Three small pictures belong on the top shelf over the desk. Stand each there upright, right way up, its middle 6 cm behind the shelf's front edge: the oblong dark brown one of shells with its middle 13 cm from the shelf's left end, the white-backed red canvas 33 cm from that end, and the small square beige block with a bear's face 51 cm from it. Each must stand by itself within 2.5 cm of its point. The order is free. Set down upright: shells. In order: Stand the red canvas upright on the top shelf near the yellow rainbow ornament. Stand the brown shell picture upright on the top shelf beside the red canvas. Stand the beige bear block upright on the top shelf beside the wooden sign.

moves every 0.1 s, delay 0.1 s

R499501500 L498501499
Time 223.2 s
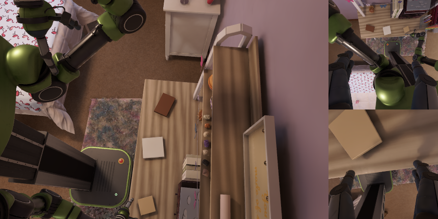C569 R450877233513599505484507402126t500425646i512574647m488574647e369788247 L429644352515599499478502402126t500575645i512426647m488426647e467659395

Lt500502499i500498499m500498499
Lt500510495i500490495m500490495
Lt500520488i500480489m500480489
Lt500523484i500476485m500476485
Lt500518486i500481486m500481486
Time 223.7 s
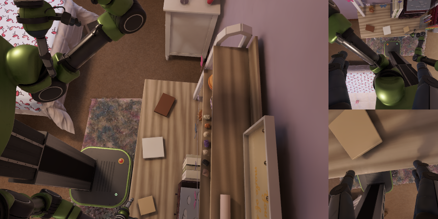C569 R450877234513599505484507402126t500425646i512574647m488574647e369788247 L429644352514599499478502402126t500589638i512412640m488412640e467659395

hold
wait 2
Li500499499m500499499
Rt500498499i500503499m500503499
Rt500490495i500510495m500510495
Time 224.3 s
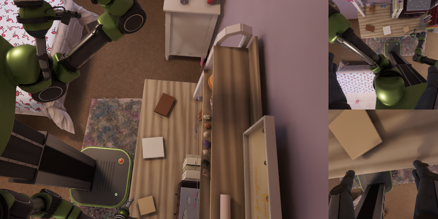C569 R450877234513599505484507402126t500425646i512574647m488574647e369788247 L429644352514599499478502402126t500602628i512399629m488399629e467659395

Rt500480488i500520489m500520489
Rt500476484i500524485m500524485
Rt500482486i500519486m500519486
hold
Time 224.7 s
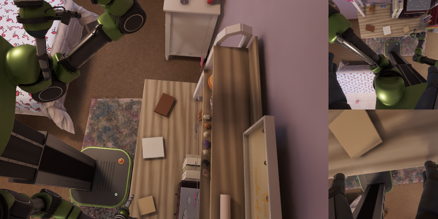C569 R450877233513599505484507402126t500403633i512595635m488595635e369788247 L429644352514599499478502402126t500602628i512399629m488399629e467659395

Rt500496496
hold
Rt500500501i500499501m500499501 Lt500500501i500501501m500501501
R502500502500499501500t500506504i500494504m500494504 L500503499499500500500t500490507i500511506m500511506
R506498506500498502500t500505504 L503508499496499501500t500488509i500513509m500513509
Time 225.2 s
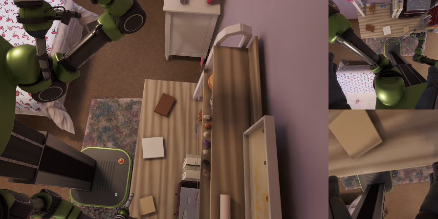C569 R450877234513599505484507402126t500398628i512601630m488601630e370788247 L429644352514599499478502402126t500602628i512399630m488399630e467660395

R511496514499496503500i500495503m500495503 L507515498492499502500t500490506i500511507m500511507
R517494524499494504500t500503501i500497501m500497501 L513523499488498503500t500494504i500504503m500504503
R521491536498493504500t500501501i500499501m500499501 L518530499485497504500t500495503i500502501m500502501
R524489547498492503500t500509506i500493505m500493505 L522536500482496504500t500498501i500502501m500502501
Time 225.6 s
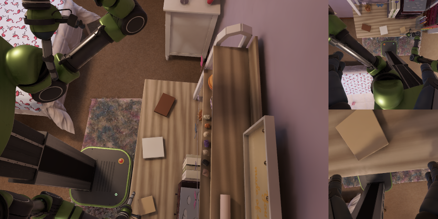C569 R453876238509599504488506401126t500403631i512595633m488595633e371788245 L431649351513599491480494402126t500590636i512411638m488411638e467667399

R522489556498493501500t500502501i500498502m500498502 L525540500481495503500
R518490560499494499500t500507504i500493504m500493504 L526541500482494502500
R513491562500495496500t500499498i500501498m500501498 L526540500484494502500
R508492563500496493500t500497497i500503497m500503497 L527540499485494502500
